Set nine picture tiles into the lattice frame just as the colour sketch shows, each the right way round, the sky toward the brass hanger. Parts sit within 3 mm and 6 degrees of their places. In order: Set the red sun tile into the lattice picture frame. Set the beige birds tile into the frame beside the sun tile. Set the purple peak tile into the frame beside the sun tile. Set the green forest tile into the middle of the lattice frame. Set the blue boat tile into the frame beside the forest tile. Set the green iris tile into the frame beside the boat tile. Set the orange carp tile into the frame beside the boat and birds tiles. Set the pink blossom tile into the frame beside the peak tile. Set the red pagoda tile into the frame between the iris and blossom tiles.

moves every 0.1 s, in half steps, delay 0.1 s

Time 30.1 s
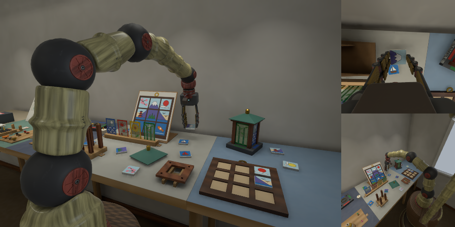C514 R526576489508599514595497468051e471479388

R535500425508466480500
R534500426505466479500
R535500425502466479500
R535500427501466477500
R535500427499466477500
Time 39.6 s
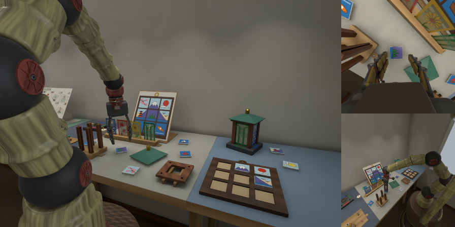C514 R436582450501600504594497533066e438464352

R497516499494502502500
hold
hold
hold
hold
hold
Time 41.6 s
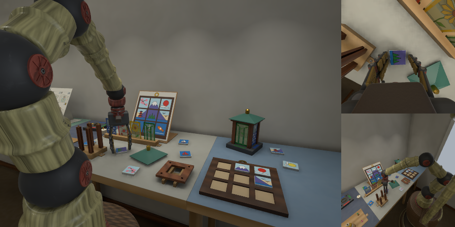C514 R436594450500600500594500533062e438468361

hold
hold
hold
hold
R502486499
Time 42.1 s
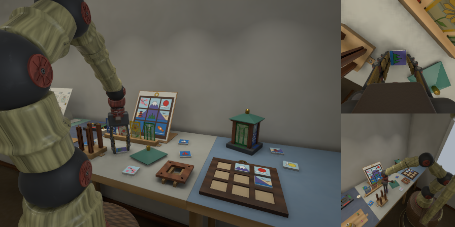C514 R436594450500600500594500533051e438468362

R503472498502500499500
R507448495509496499500
R515428490519492499500
R537414479528488498500
R560414471533486494500
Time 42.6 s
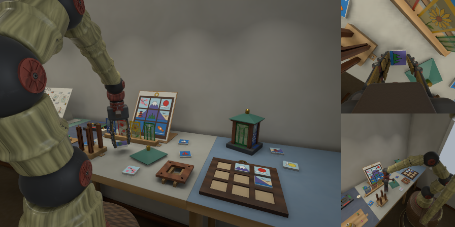C514 R438583450500600509593497536051e439465354

R579428463535484491500
R590446458534486486500
R596460453531486481500
R600468451527486476500
R601474450520486472500
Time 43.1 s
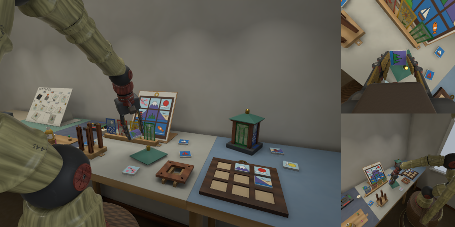C514 R458569440506592538586476544051e437463322

R605480447512488472500
R607484448502488472500
R609488447495490472500
R610494444491490472500
R610496444489490474500
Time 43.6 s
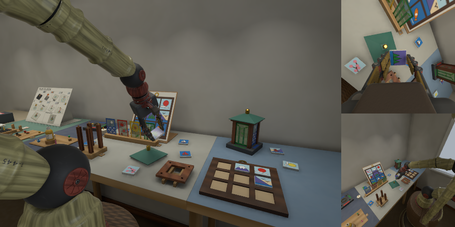C514 R484565427521587545573455552051e428465309

R610500444489488474500
R608502445488490472500
R608506442485490474500
R608508442481490479500
R607514443475488488500
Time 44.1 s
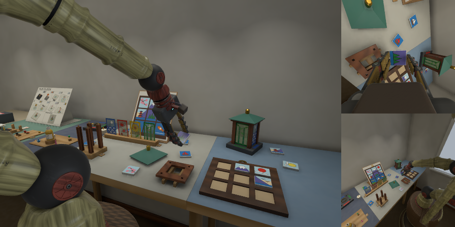C514 R510566414534585540556447563051e423465314

R607518443469488494500
R604522443465488502500
R604526443465488509500
R601530445467488515500
R599534446468486520500
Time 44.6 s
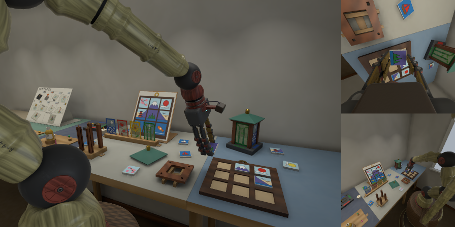C514 R536571401529593522548466581051e436461330

R595540447471486525500
R591546449475486527500
R575554458480486524500
R558554467485488520500
R530544480489492515500
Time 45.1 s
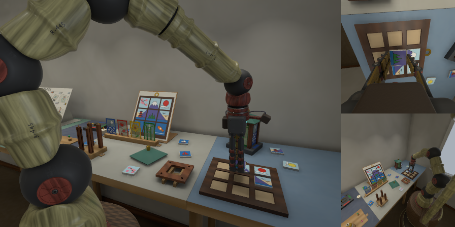C514 R558582389506600504541494591051e466464346

R512528489494496509500
R501512497498498504500
hold
hold
hold
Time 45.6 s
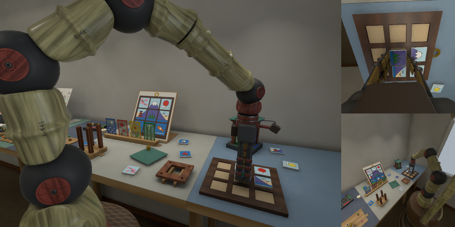C514 R560588387500600500539500592051e477467349

hold
hold
R496496501
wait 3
R496504498
R496510498
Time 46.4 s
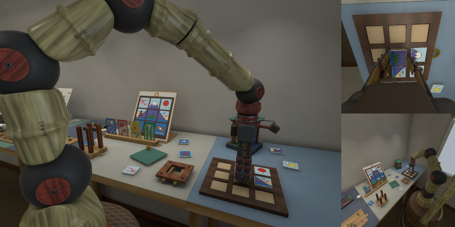C514 R560588388500600500539500592051e477468350

R497512499
R498508501
R497508499
R496506498500500500510
R498502497500500500505
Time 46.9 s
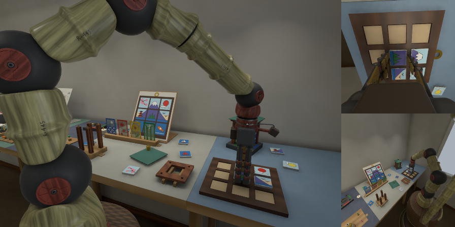C514 R560591388500600500539500592051e478468350

R498500497
Re489522495
Re488522496
hold
hold
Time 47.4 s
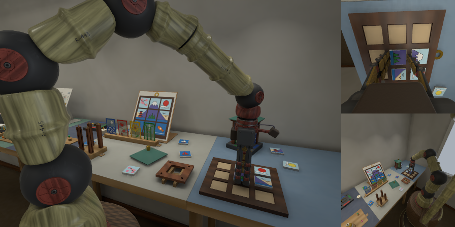C514 R560591388499600500539500592057e477470350

hold
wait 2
R497488499
R496476501502502499510
R492456510503510493500
R485446525505518489500
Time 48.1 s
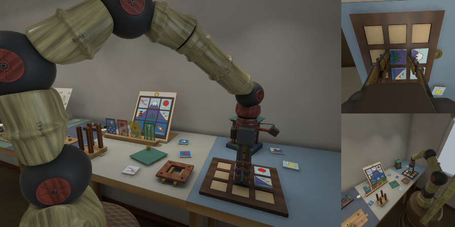C514 R560590388500600500539500592056e476470349

R474448550510526486500
R461464571514530485500
R457480578515532487500
R458490580516534489500
R460494579520534491500
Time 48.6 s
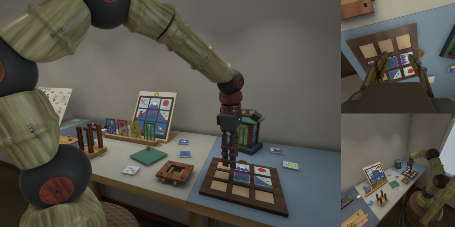C514 R553580401512599507558488581066e465466348

R458494577522534492500
R459492574523532494500
R459494574524532496500
R459492574523532499500
R457492576522532504500
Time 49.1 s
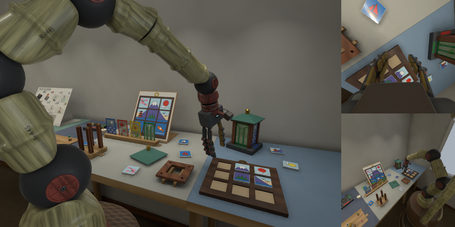C514 R544580420522596518577471557066e457465348

R458494577517534510500
R458494577511534516500
R460494576505534518500
R460494572500532522500
R458496570498532521500
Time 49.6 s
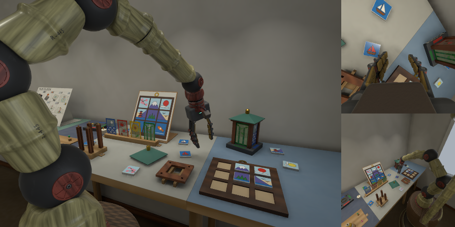C514 R534579440521595522592473528066e457466354

R458494573496532522500
R457494576494532519500
R457494576491534518500
R456498577490534517500
R456504577490532517500
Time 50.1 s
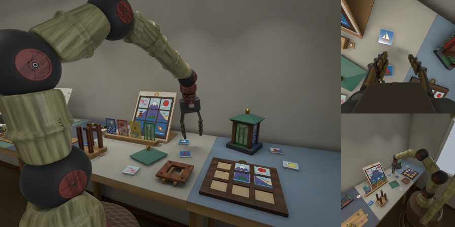C514 R523578459509599512600490501066e463469369

R463516567489528512500
R472528551490524510500
R480530528493518507500
R491522511496512505500
R497510499
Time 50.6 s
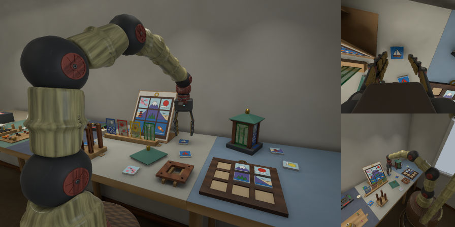C514 R515583474501600501598499478066e468476386

hold
hold
hold
R499508498500498500500
R499520498500496500500
